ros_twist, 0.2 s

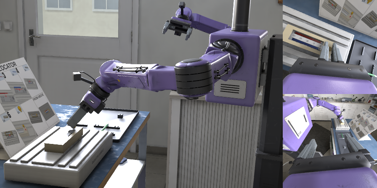R 353 -206 1220, -9 94 -32, 96 17 23, 94. L 502 437 968, 59 25 -77, 38 -92 0, 14. Camera -156 1518 1364, 35 -91 -23, -93 -37 2

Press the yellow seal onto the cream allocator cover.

right_twist: {linear: {x: 0.000, y: 0.000, z: 0.000}, angular: {x: 0.00, y: 0.00, z: 0.00}}
right_gripper: {position: 0.094}
left_twist: {linear: {x: -0.003, y: -0.006, z: 0.045}, angular: {x: 0.00, y: 0.00, z: 0.00}}
left_gripper: {position: 0.000}
